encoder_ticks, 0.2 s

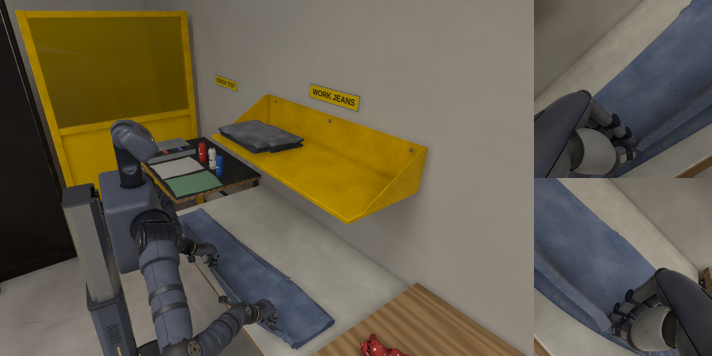R joints -17 70 -27 120 13 -22 44, 389 -287 787, 18 9 -98, 89 41 20, 0, tips 14 42 125, 24 52 126, 3 52 127, -13 47 122, -28 49 109. L joints 26 36 -94 128 -25 -97 95, 321 87 786, 20 1 -98, -98 -7 -20, 0, tips 15 -39 125, 22 -51 126, 4 -49 125, -13 -47 121, -28 -49 110. Torso joints 720. Base. Camera -11 -1075 1832, 41 79 -45, 89 -46 1
1850,2843,1746,3411,2192,1803,2545,0,14,42,125,24,52,126,3,52,127,-13,47,122,-28,49,109,2344,2455,980,3508,1764,948,3125,0,15,-39,125,22,-51,126,4,-49,125,-13,-47,121,-28,-49,110,720,0,0,2048

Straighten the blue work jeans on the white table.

1927,2855,1678,3406,2261,1766,2505,0,18,73,109,19,36,118,5,41,121,-13,47,122,-28,50,109,2348,2459,1001,3507,1820,964,3117,0,19,-72,109,19,-32,117,5,-40,120,-13,-47,121,-28,-49,110,720,0,0,2048
